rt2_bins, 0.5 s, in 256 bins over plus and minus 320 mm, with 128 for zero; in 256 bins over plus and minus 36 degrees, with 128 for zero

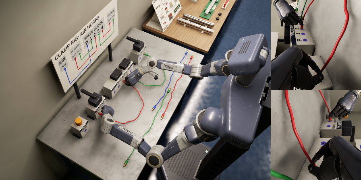R 653 -61 52, 65 2 -76, -3 100 1, 0, tips 19 35 124, 17 54 125, 7 44 65, -10 41 58, -22 41 52. L 652 235 54, 65 1 -76, -1 100 0, 0, tips 19 -37 124, 17 -55 125, 6 -45 65, -10 -42 58, -22 -41 53. Base. Camera 151 768 1357, 27 -51 -82, -87 -49 2

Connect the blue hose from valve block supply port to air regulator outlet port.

0 110 121 143 126 128 111 210 128 124 129 127 133 128 128 128 129 128 128 129 128 128 129 113 125 140 130 128 142 211 128 132 128 127 124 128 128 128 129 128 128 129 128 128 129 128 128 128
